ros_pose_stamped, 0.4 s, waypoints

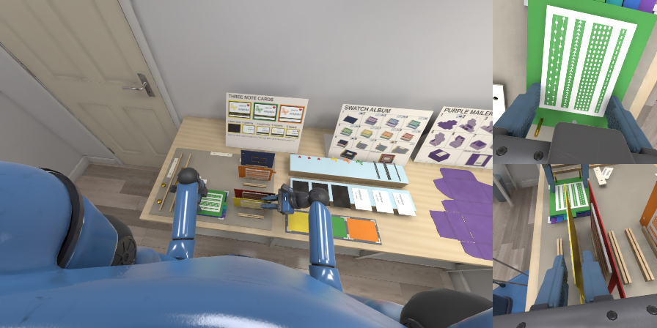R 391 -8 110, -3 82 -57, 100 7 5, 22. L 376 290 37, 0 0 -100, -100 -7 0, 87. Base. Head 11 57. Camera 99 14 860, 53 11 -84, 20 -98 0
right_pose: {position: {x: 0.3912, y: -0.0081, z: 0.1099}, orientation: {x: -0.596, y: -0.657, z: -0.329, w: 0.323}}
right_gripper: {position: 0.0222}
left_pose: {position: {x: 0.3758, y: 0.2899, z: 0.0370}, orientation: {x: 0.732, y: -0.682, z: -0.001, w: 0.001}}
left_gripper: {position: 0.0868}
base: {forward: 0.0000, left: 0.0000, turn_left: 0.000}
head: {pan: 0.199, tilt: 0.999}

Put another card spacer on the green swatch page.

right_pose: {position: {x: 0.3916, y: -0.0080, z: 0.1103}, orientation: {x: -0.596, y: -0.657, z: -0.329, w: 0.323}}
right_gripper: {position: 0.0002}
left_pose: {position: {x: 0.3756, y: 0.2900, z: 0.0369}, orientation: {x: 0.732, y: -0.681, z: -0.001, w: 0.000}}
left_gripper: {position: 0.0940}
base: {forward: 0.0000, left: -0.0001, turn_left: 0.000}
head: {pan: 0.198, tilt: 0.999}
